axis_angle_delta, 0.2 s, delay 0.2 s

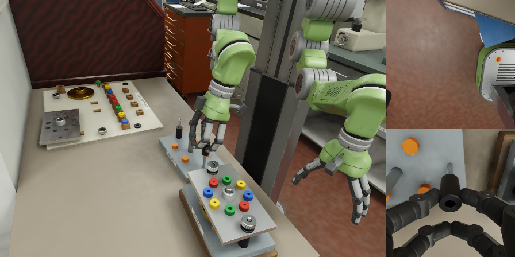R 508 174 105, 24 -8 -97, 31 95 0, 15, tips 19 -16 146, 18 16 147, -18 5 142, -18 -6 142. L 358 467 72, 0 0 -100, 0 -100 0, 126, tips 18 74 147, 18 -74 147, -18 -74 147, -18 74 147. Base. Camera 914 590 520, -57 -63 -53, -77 64 7

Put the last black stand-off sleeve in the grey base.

right position: 0.0 0.0 -4.2; gripper: 0.1; thumb: 0.0 1.8 -0.8; index: -0.1 -2.6 -1.2; middle: 0.0 -1.3 -0.6; ring: 0.0 1.2 -0.7
left position: 0.0 0.0 0.0
base: 0.0 0.0 0.0
